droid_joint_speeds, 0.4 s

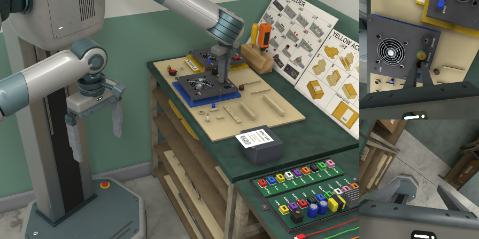R joints 66 49 -69 129 -100 102 -104, 467 -232 299, 0 0 -100, 0 -100 0, 128. L joints 69 12 121 106 -62 -72 -134, 284 621 68, 0 0 -100, 11 99 0, 15. Torso joints 841. Base. Camera 1230 -819 1027, -52 63 -57, 77 64 1

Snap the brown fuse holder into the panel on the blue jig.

[0.00, -0.01, 0.00, 0.00, 0.00, 0.00, 0.00, 0.00, -0.04, 0.00, 0.03, -0.05, 0.03, 0.02, 0.02, 1.00, 0.000, 0.000, 0.000, 0.000]
